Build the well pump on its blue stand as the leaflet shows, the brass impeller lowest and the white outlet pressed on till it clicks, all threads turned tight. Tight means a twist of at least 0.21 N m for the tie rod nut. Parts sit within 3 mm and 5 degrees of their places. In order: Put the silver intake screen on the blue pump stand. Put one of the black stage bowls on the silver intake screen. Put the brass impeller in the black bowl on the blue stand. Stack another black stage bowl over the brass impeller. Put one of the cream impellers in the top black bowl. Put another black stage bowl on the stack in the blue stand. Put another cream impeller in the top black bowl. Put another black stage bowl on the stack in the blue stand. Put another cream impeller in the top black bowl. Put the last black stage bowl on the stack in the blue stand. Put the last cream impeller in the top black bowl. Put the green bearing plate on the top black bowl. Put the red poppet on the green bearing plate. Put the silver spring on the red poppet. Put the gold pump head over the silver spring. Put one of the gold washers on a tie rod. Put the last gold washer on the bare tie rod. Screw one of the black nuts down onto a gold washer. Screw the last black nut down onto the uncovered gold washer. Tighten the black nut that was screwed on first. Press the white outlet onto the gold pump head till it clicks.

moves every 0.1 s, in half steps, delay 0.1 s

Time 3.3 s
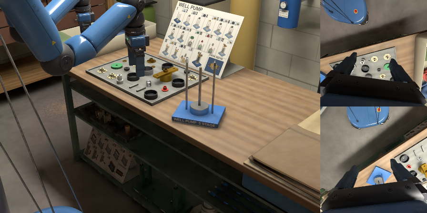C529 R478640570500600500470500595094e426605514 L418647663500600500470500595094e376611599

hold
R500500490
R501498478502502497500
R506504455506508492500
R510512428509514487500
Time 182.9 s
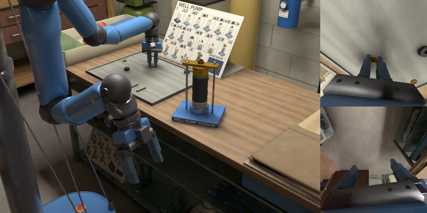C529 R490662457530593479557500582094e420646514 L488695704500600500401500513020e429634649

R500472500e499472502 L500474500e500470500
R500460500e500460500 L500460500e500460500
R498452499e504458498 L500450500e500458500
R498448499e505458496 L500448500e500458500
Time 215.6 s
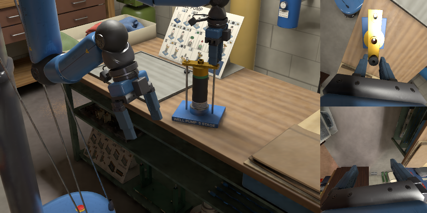C529 R490629457530593479557500582094e420613515 L548639583500600500539500592035e470572601

L500500500500392500500
L500500500501390498500
L500498500501390498500
L498498499498392499500
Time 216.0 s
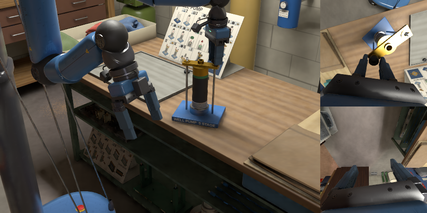C529 R490629457530593479557500582094e420613515 L548639583500600501458499591035e470571600

L500500500498392499500
L499500502500390500500
L499500502500390500500
L500500500500390500500
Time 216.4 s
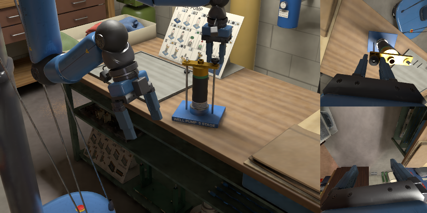C529 R490629457530593479557500582094e420613515 L548638583500600500405500531035e470572601

L500500500500392500500
L500498500500392500500
L498498499500392500500
L498498499501390498500
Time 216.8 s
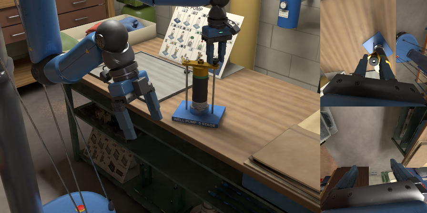C529 R490629457530593479557500582094e420613515 L548638583500600500418500443035e470571601

L500500500501398498500
L500500500500436500500
hold
hold
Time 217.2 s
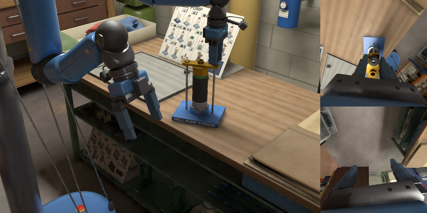C529 R490629457530593479557500582094e420613515 L548639583500600500455500411035e470572600

L500500500500500500484
hold
hold
hold
hold
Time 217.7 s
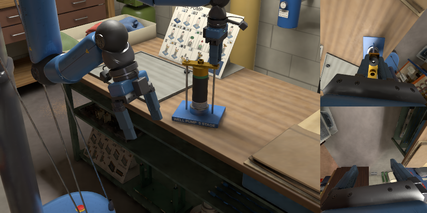C529 R490629457530593479557500582094e420613515 L548639583500600500455500411026e470571600

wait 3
L499500502500546500500
L499500502500592500500
L499500502500608500500
L499500502500610500500
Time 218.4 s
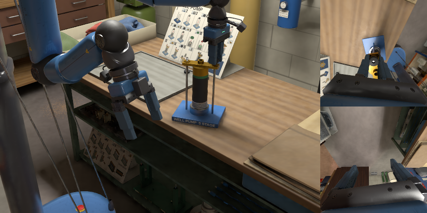C529 R490629457530593479557500582094e420613514 L548639582500600500421500438026e470572601

L499500502500610500500
L499500502500610500500
L502500501500610500500
L502500501500610500500
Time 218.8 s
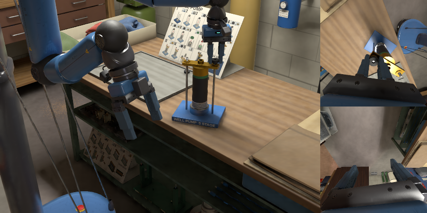C529 R490629457530593479557500582094e420613515 L548639582501600500401501517026e470572601

L502500501502610501500
L502500501502610501500
L502500501500610500500
L502500501500610500500
